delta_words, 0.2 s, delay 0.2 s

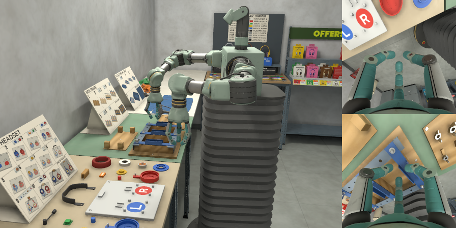R -87 600 1937, 0 100 0, 97 0 23, 30, tips 0 -23 147, 20 12 147, -20 11 147. L 37 514 1318, 0 100 0, 6 0 100, 21, tips 0 19 146, 16 -9 147, -16 -9 147. Base. Camera 702, 0 29 96, 100 -1 0

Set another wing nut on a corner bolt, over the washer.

R right 28 down 31 away 93 ccw 51 open 1t500501500i500499500m500500500 L right 0t500500501i500500500m500500500 B500500500
